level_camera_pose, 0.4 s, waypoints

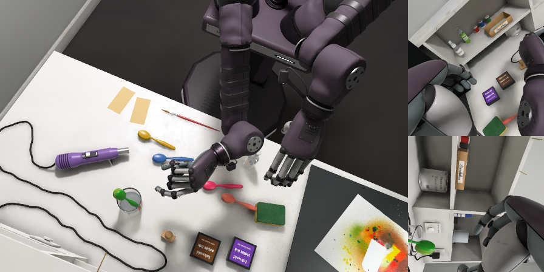R -1 832 224, -92 38 2, -17 -36 -92, 34, tips 15 7 139, 15 77 140, 7 35 80, -9 32 70, -22 32 62. L 273 700 260, 0 100 0, 37 0 93, 114, tips 15 24 137, 21 -109 141, 4 -109 141, -13 -110 136, -28 -111 118. Camera 1795, 12 91 39, 99 -13 0
R500708306408538502483464408034t500500500i500500500m500500500r500500500l500500500 L568675315500600500537500593114t500500500i500500500m500500500r500500500l500500500

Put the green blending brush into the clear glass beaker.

done
